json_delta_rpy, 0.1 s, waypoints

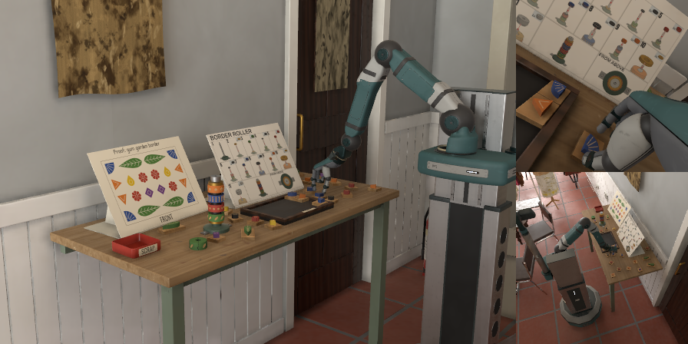R 116 -522 43, 16 -2 -99, -15 -99 0, 20, tips 15 22 125, 16 71 126, 7 43 74. Base. Camera 2115 893 674, -74 -64 -23, -66 75 0

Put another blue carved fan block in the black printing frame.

{"arm": {"position": {"x": 0.8, "y": 0.3, "z": -13.4}, "rotation": {"roll": -0.1, "pitch": 0.0, "yaw": -0.1}, "thumb": {"thumb_x": 0.2, "thumb_y": -0.1, "thumb_z": 0.0}, "index": {"index_x": 0.0, "index_y": -0.2, "index_z": 0.0}, "middle": {"middle_x": 0.0, "middle_y": 0.1, "middle_z": -0.7}}, "base": {"forward": -0.3, "left": 0.0, "turn_left": 0.0}}
